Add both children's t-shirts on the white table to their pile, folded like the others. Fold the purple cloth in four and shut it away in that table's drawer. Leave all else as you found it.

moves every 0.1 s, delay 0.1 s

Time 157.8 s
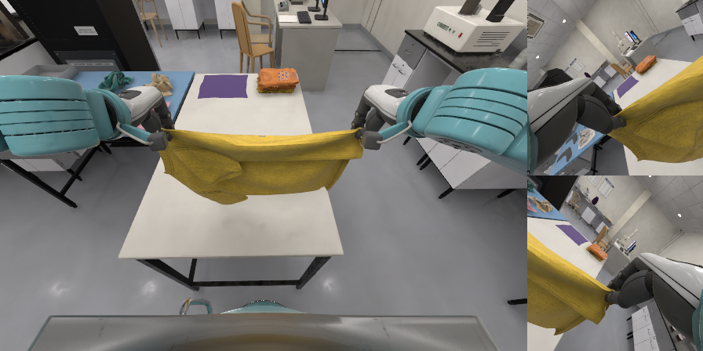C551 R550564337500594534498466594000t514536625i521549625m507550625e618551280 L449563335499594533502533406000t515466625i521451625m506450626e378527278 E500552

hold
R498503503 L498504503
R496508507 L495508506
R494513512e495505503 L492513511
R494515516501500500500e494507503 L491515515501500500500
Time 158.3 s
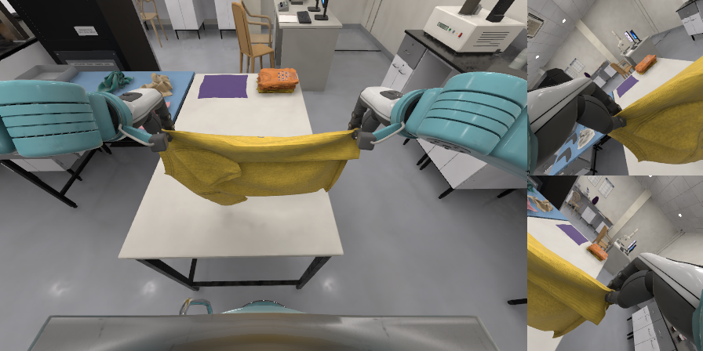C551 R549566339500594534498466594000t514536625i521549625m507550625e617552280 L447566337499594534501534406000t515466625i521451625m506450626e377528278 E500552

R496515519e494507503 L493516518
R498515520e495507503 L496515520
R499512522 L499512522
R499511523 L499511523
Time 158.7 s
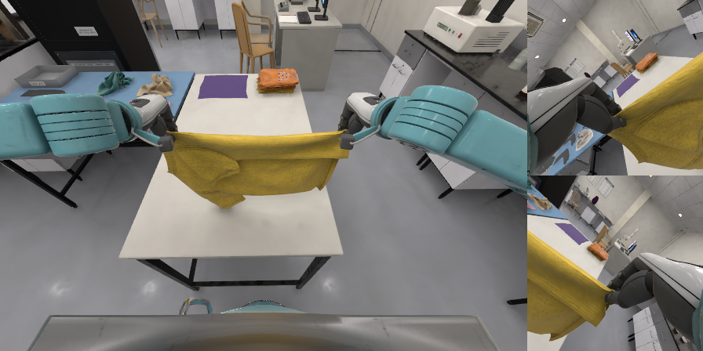C551 R547573347500594534498466594000t514536625i521549625m507550625e615555282 L445573345499594534501534406000t515466625i521451625m506450626e377531278 E500552

R500510523 L499510523
R500510523 L500510523
R500511523 L500510523
R500512523 L500512523
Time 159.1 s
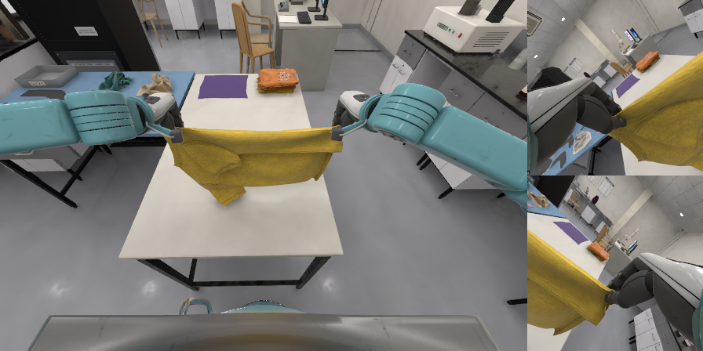C551 R547577357500594534498466594000t514536625i521549625m507550625e612557284 L445577355499594534501534406000t515466625i521451625m506450626e380533281 E500552

R500513522 L499513522e506503508
R499514520 L499514521e508503509
R499515519 L500515520
R500516519 L500517519
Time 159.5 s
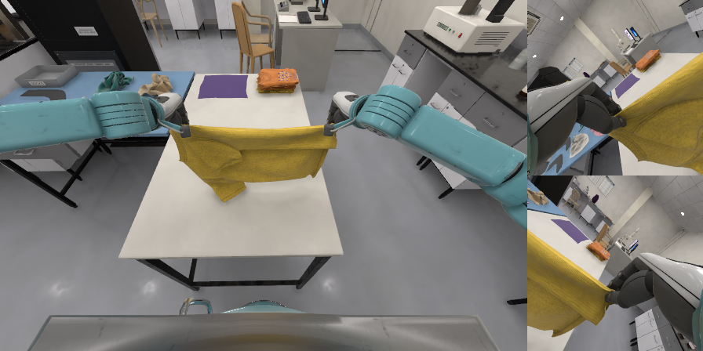C551 R547583366500594534498466594000t514536625i521549625m507550625e609560286 L445582364499594534501534406000t515466625i521451625m506450626e383535285 E500552

R500517519 L499518518
R500517519 L499517519
R500518519 L500517519
R500518519e492503505 L500517518
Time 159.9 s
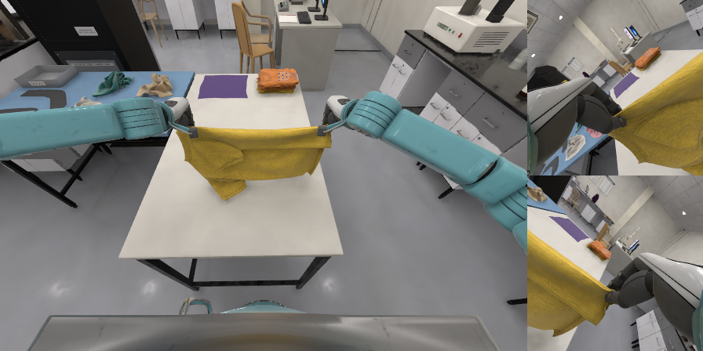C551 R547590374500594534498466594000t514536625i521549625m507550625e605563288 L445590372499594534501534406000t515466625i521451625m506450626e386539289 E500552

R500517518 L500517518
R500516518 L499518518
R499517518 L500517519
R500517519 L500517519e513507509
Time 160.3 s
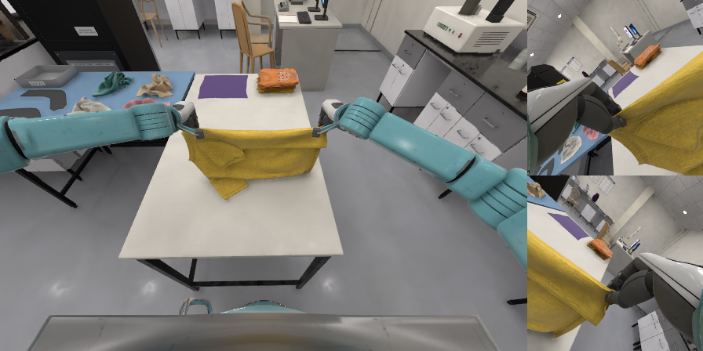C551 R547597382500594534498466594000t514536625i521549625m507550625e601564290 L444597380499594534502534406000t515466625i521451625m506450626e391543292 E500552

R500517519 L499516519e513505509
R500517519 L499517519
R500517519 L500517519
R500517519 L500517519
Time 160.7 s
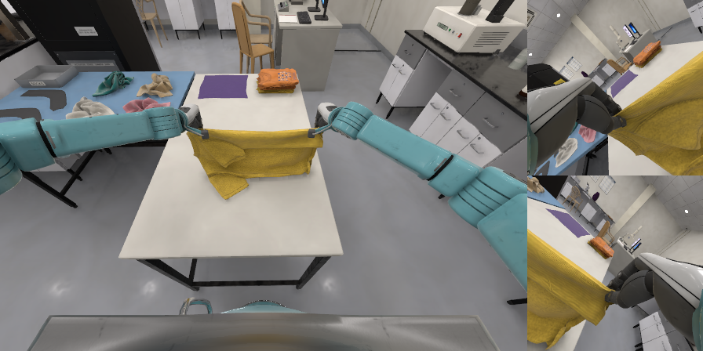C551 R547605390500594534498466594000t514536625i521549625m507550625e595566293 L444605388499594534501534406000t515466625i521451625m506450626e397546296 E500552

R499517519 L500516519
R499517519 L499517518
R500517519 L499517519
R500516518 L500517518
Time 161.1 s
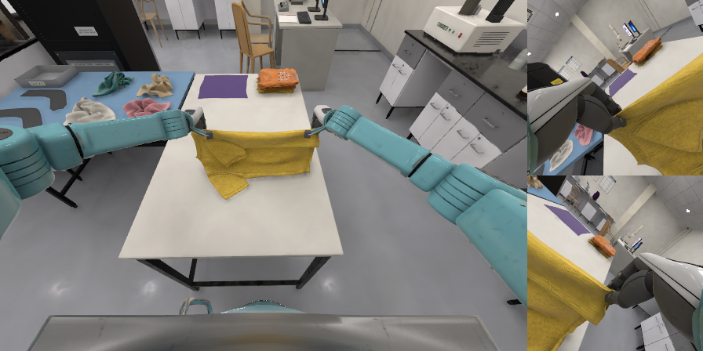C551 R546612398500594534498466594000t514536625i521549625m507550625e588568296 L444612396499594534501534406000t515466625i521451625m506450626e404550300 E500552

R500513515 L500514515
R500510511 L500510511
hold
L500501502
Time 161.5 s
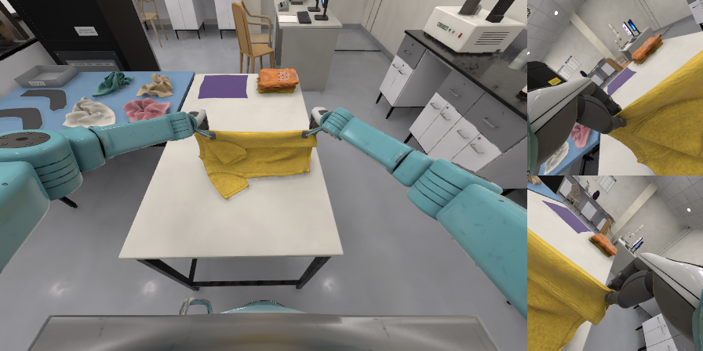C551 R546617403500594534498466594000t514536625i521549625m507550625e580568299 L444617401499594534501534406000t515466625i521451625m506450626e411554302 E500552

R500500500
hold
hold
hold
hold
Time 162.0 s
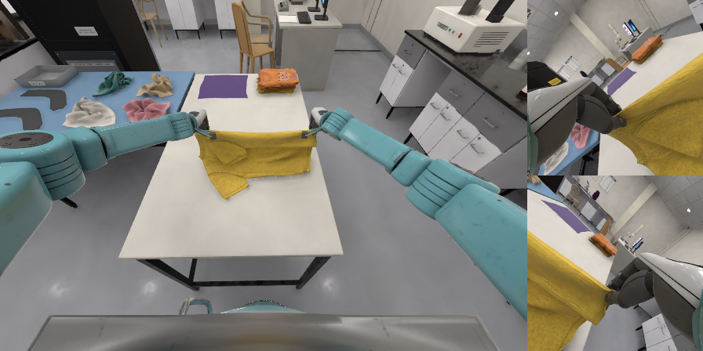C551 R546617404500594534498466594000t514536625i521549625m507550625e579568300 L444617402499594534501534406000t515466625i521451625m506450626e412554302 E500552

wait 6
R500503496 L500503496
R500506492501500500500 L500506491501500500500
R500510486502500500500 L500510486502500500500e488505493
R500512482502500501500 L500512483503500500500
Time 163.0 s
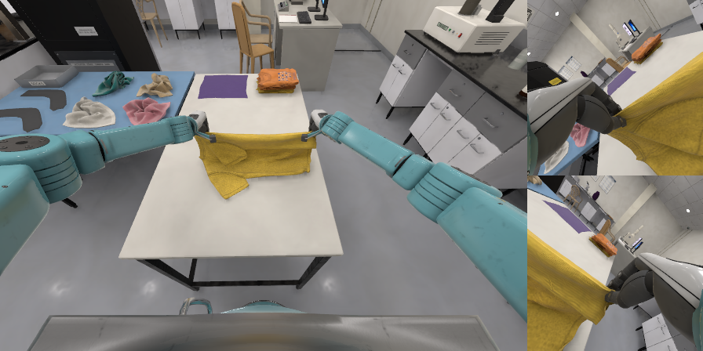C551 R546619401500594535498465594000t514536625i521549625m507550625e580569298 L444619399499594535501535406000t515466625i521451625m506450626e410555302 E500552

R500513481503500501500e515512486 L500513481503500500500
R501513481503500500500 L500513480503500499500
R500514480503500500500 L500513480503500499500
R500515480503500500500 L500515480503500500500
